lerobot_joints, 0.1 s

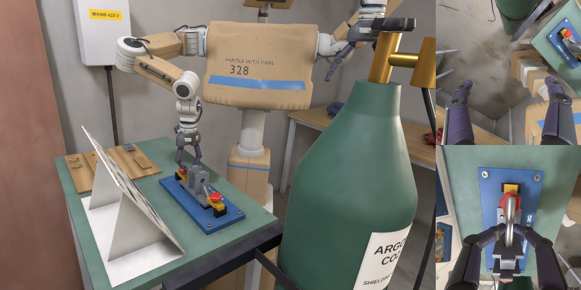R joints 85 27 -115 118 -68 -17 43, 282 -206 98, 0 0 -100, -72 70 0, 8, tips 0 -11 145, 0 14 146. L joints -17 146 48 119 -69 52 -107, 295 286 454, 0 0 -100, 0 -100 0, 126, tips 0 75 146, 0 -74 147. Torso joints 664. Base. Camera 1123 41 560, -91 -15 -39, -18 98 4
{"right_j1.pos": 84.9, "right_j2.pos": 27.0, "right_j3.pos": -114.5, "right_j4.pos": 118.1, "right_j5.pos": -68.0, "right_j6.pos": -16.6, "right_j7.pos": 43.0, "right_grip.pos": 7, "right_thumb_x.pos": 0.0, "right_thumb_y.pos": -10.6, "right_thumb_z.pos": 145.2, "right_index_x.pos": 0.0, "right_index_y.pos": 14.4, "right_index_z.pos": 146.1, "left_j1.pos": -17.0, "left_j2.pos": 146.3, "left_j3.pos": 48.0, "left_j4.pos": 119.4, "left_j5.pos": -69.1, "left_j6.pos": 52.1, "left_j7.pos": -106.9, "left_grip.pos": 100, "left_thumb_x.pos": 0.0, "left_thumb_y.pos": 74.5, "left_thumb_z.pos": 146.0, "left_index_x.pos": 0.0, "left_index_y.pos": -74.0, "left_index_z.pos": 146.6, "t1.pos": 664.4, "forward.pos": 0.0, "left.pos": 0.0, "turn_left.pos": 0.0}

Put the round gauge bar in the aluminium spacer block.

{"right_j1.pos": 85.0, "right_j2.pos": 24.8, "right_j3.pos": -113.6, "right_j4.pos": 114.8, "right_j5.pos": -68.1, "right_j6.pos": -14.9, "right_j7.pos": 42.2, "right_grip.pos": 0, "right_thumb_x.pos": 0.0, "right_thumb_y.pos": 15.9, "right_thumb_z.pos": 129.6, "right_index_x.pos": 0.0, "right_index_y.pos": -26.5, "right_index_z.pos": 120.1, "left_j1.pos": -17.0, "left_j2.pos": 146.3, "left_j3.pos": 48.0, "left_j4.pos": 119.4, "left_j5.pos": -69.1, "left_j6.pos": 52.1, "left_j7.pos": -107.0, "left_grip.pos": 100, "left_thumb_x.pos": 0.0, "left_thumb_y.pos": 74.5, "left_thumb_z.pos": 146.0, "left_index_x.pos": 0.0, "left_index_y.pos": -74.0, "left_index_z.pos": 146.6, "t1.pos": 664.4, "forward.pos": 0.0, "left.pos": -0.1, "turn_left.pos": 0.0}
